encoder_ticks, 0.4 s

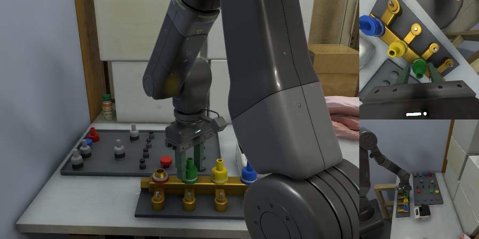R joints -13 31 112 0 37 167, 422 17 824, 0 0 -100, -44 90 0, 47. Torso joints 390. Base. Camera -186 249 1228, 87 -30 -39, -33 -94 -1
1899,2401,3322,2046,2471,3948,47,390,0,0,2048

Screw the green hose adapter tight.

1898,2401,3322,2044,2469,3461,47,390,0,0,2048
